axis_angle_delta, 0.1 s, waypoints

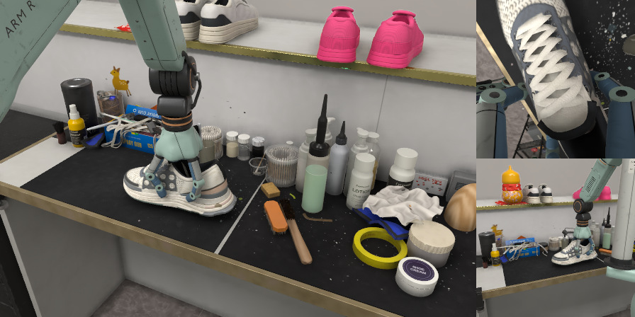R 289 446 60, 1 0 -100, 100 -4 1, 76, tips 0 -42 146, 56 27 147, -32 10 144. Camera 164 -267 548, 29 82 -50, 95 -33 1

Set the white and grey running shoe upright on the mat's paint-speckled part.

position: 0.2 -0.1 -0.6; rotation: 0.49 0.86 -0.14 0.5; gripper: 6.1; thumb: 0.0 1.1 -0.2; index: -3.5 -1.6 -0.5; middle: 2.6 -0.3 -0.8
